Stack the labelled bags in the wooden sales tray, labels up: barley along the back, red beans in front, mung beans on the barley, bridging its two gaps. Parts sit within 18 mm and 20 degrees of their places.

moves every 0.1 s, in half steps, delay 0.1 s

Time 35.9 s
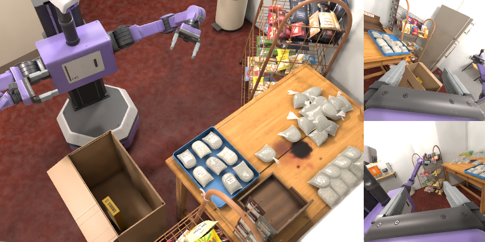C558 R373787474585507552551514415094e264823484 L504800526472517406408468522094e487849628

hold
R500496500 L500496500
R500486500e500486500 L500486500e500486500
R500470500e500470500 L500470500e500470500
R500452500e500454500 L500452500e500454500
R500438500e502442500 L498438500e504442497
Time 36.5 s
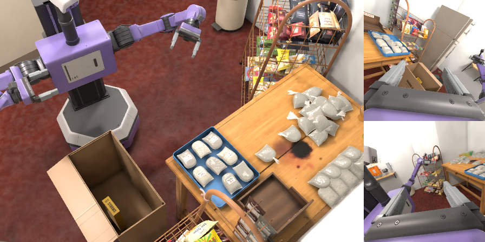C558 R373785474585507552551514415094e264822484 L505798526472517406408468522094e487847628

R500438500e502442500 L500438500e504442497
R500446500e500448500 L500446500e502448498
R500448500e500448500 L500446500e500448500
R500448500e500448500 L500446500e500448500
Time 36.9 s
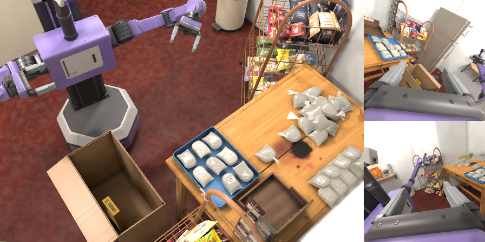C558 R373775474585507552551514415094e264812484 L504788526472517406408468522094e487838628

R500448500e500448500 L500448500e500448500
R500450500e500450500 L500450500e500450500
R500452500e500452500 L500452500e498452500
R500448500e500450500 L500448500e500450500
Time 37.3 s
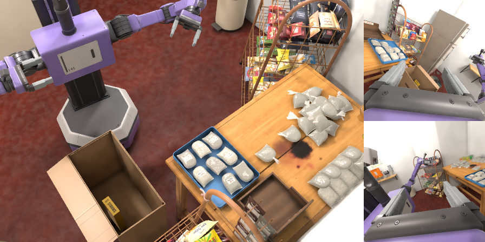C558 R373766474585507552551514415094e264804484 L504779526472517406408468522094e487829628

R498450500e500450500 L500450500e500450500
R498448500e500450500 L500450500e500450500
R500456500e498454500 L500456500e496454503
R500468500e496462501 L500468500e495462505
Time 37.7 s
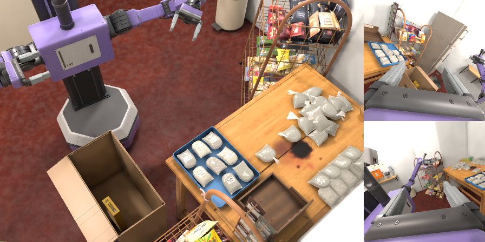C558 R373758474585507552551514415094e264795484 L504771526472517406408468522094e487821628

hold
hold
hold
hold
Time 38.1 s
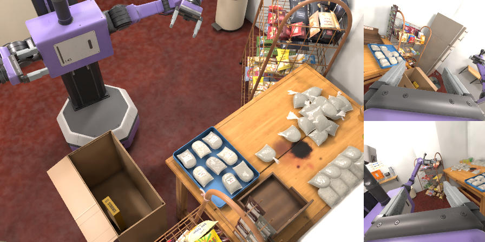C558 R373754474585507552551514415094e263791484 L504767526472517406408468522094e487816628

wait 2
R500498500
R502494500500500498500
R508484499501502494500
R514472498505504489500
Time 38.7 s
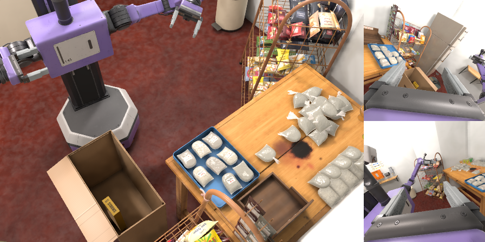C558 R373754474585507552551514415094e264791484 L505767526472517406408468522094e487816628

R522458495506508485500
R529446492509512481500
R537434487511516476500
R542424480512520472500
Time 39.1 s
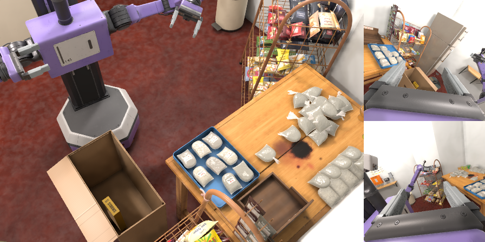C558 R377747473588497548548512413094e264789483 L504767526472517406408468522094e487816628

R547416471514526470500
R549412463516530468500
R552412452516536468500
R553416442518542471500
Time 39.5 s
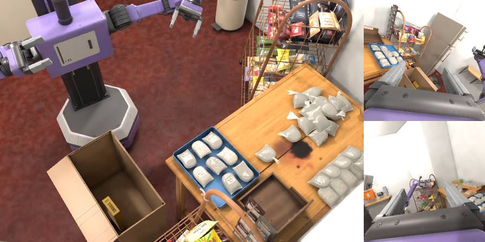C558 R385733469591479535538512408094e267784482 L504767526472517406408468522094e487816628

R555426432521550475500e524462495
R554438426522554481500e526460496
R553454418523560489500e530458496
R551474414524562497500
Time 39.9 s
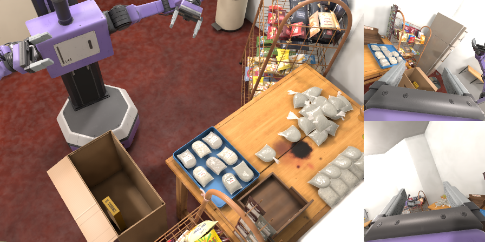C558 R394721458593464507514519403094e271778481 L504767526472517406408468522094e487816628

R547496413525564505500e534458495
R543522415526564515500e536460495
R538546422526564527500e538460495
R533568433527560537500e540462495
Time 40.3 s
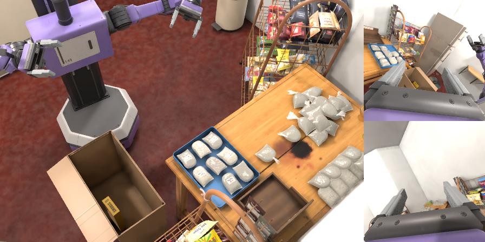C558 R402720444590469469479532408094e276771480 L504767526472517406408468522094e487817628

R525588446528556545500e540462497
R517602461529550550500e542462498
R507612479530546556500e540464498
R499616496531538560500e540466498
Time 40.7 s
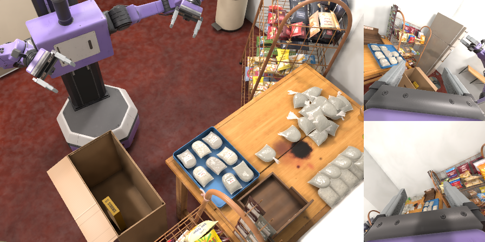C558 R406734435580497439444535425094e283765479 L505767526472517406408468522094e487817628

R491616509529532561500e540470500
R485614520529526561500e538472501
R480606531528520559500e536476501
R477594538528516555500e533478502
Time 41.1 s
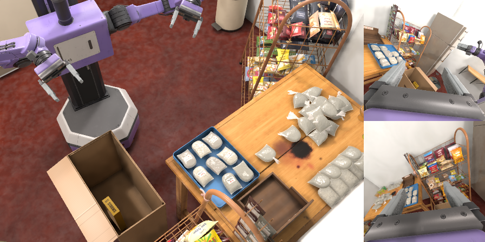C558 R405753436562532429422523442094e289760479 L505767526472517406408468522094e487817628

R475584542527512549500e531480502
R475570542524510543500e527484502
R477558539519506536500e522486501
R480544533516504530500e516490502
